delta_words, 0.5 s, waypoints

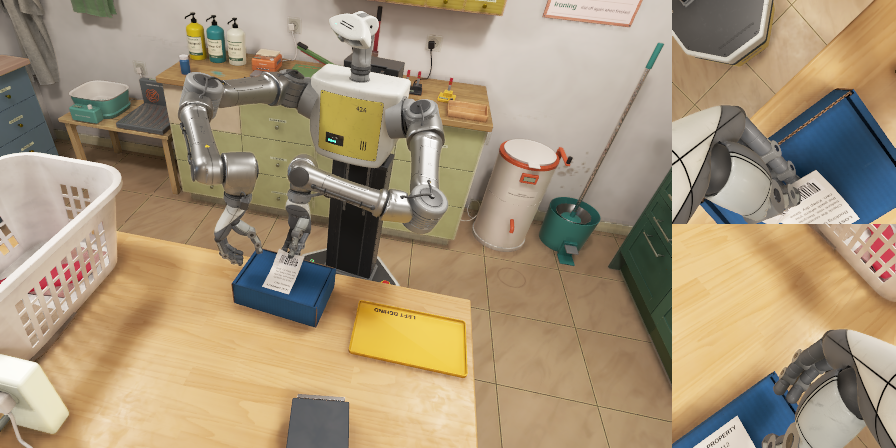R -174 763 810, 51 86 -5, -86 50 -11, 40, tips 14 23 134, 25 78 135, 7 79 135, -11 79 132. L -67 811 869, -26 52 -81, -16 -86 -49, 0, tips 17 -44 134, 25 -55 136, 6 -57 135, -11 -51 132. Base. Camera 927, 4 63 78, 100 -7 0

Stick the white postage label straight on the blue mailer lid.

R right 0 open 1t500499500 L down 14 tipaway 3 tipright 1t499487495i499507497m500504498r500500500 B500500500
